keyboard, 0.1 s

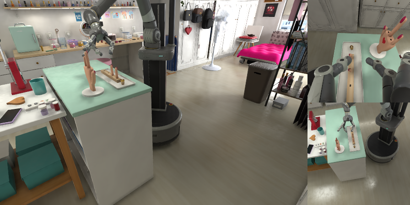R -309 229 1089, 37 70 -61, -83 -5 -56, 41, tips 0 -33 176, 30 123 158, 0 31 178, -30 124 157. Camera 1238, -1 48 88, 100 2 0

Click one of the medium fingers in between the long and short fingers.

> d5 f15 w10
